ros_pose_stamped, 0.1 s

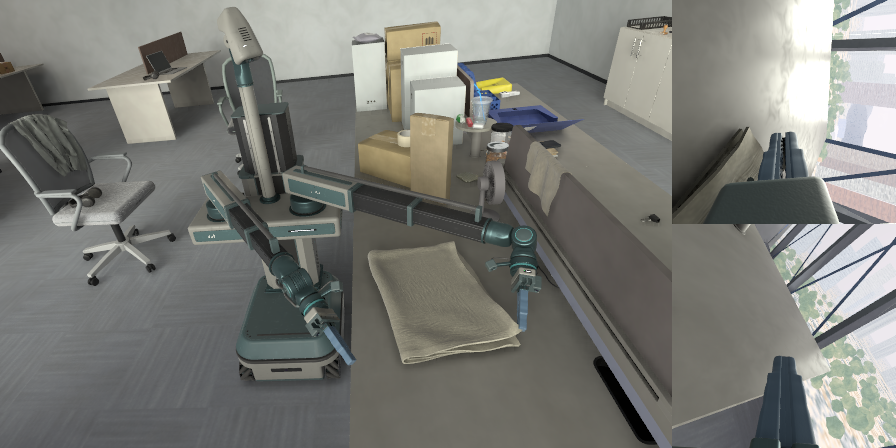R 830 356 102, 78 55 -30, 58 -45 67, 0. L 717 776 66, 86 -25 -45, 46 0 89, 2. Camera 1442 432 848, -84 -9 -53, -5 99 -10
right_pose: {position: {x: 0.8304, y: 0.3561, z: 0.1018}, orientation: {x: 0.616, y: 0.520, z: 0.590, w: 0.049}}
right_gripper: {position: 0.0000}
left_pose: {position: {x: 0.7172, y: 0.7757, z: 0.0658}, orientation: {x: 0.646, y: 0.553, z: 0.289, w: 0.439}}
left_gripper: {position: 0.0025}

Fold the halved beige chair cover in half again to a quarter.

right_pose: {position: {x: 0.8304, y: 0.3560, z: 0.1020}, orientation: {x: 0.616, y: 0.520, z: 0.589, w: 0.049}}
right_gripper: {position: 0.0003}
left_pose: {position: {x: 0.7168, y: 0.7760, z: 0.0627}, orientation: {x: 0.608, y: 0.600, z: 0.256, w: 0.452}}
left_gripper: {position: 0.0010}
